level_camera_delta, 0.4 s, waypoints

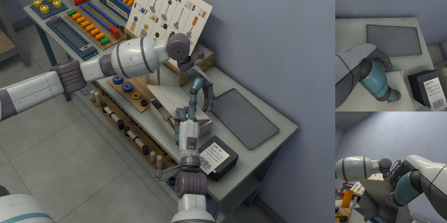R 39 864 642, -19 41 89, 28 -85 45, 18, tips 22 38 153, 30 77 155, 6 77 154. L 127 934 742, -2 64 -77, -66 -59 -47, 72, tips 21 -11 153, 30 -104 155, 6 -104 155. Base. Camera 1895, 0 79 61, 100 0 0

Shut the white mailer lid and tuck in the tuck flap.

R497498499505490478501t500500500 L500500500500500500501t500500500i500500500m500500500 B500500500
